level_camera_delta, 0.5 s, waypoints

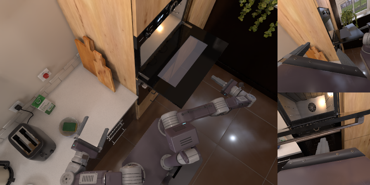R 498 1260 589, -71 15 69, 69 -1 72, 0. L -214 958 200, 31 18 94, 70 62 -35, 110. Camera 1554, -1 93 36, 100 1 0

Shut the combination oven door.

R507526514505505506501 L500500500500500500500
